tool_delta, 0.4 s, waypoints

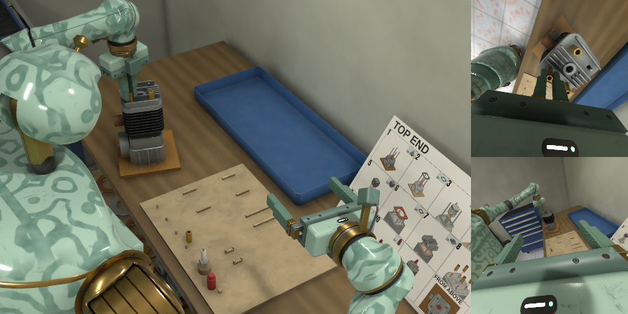R 110 720 770, -44 7 90, 90 9 43, 110. L -269 879 1307, 0 100 0, 72 0 69, 12. Base. Camera 1109, 0 64 77, 100 1 0

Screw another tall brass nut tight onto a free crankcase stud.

R500500499501500500500 L500499500500500609488 B500499500
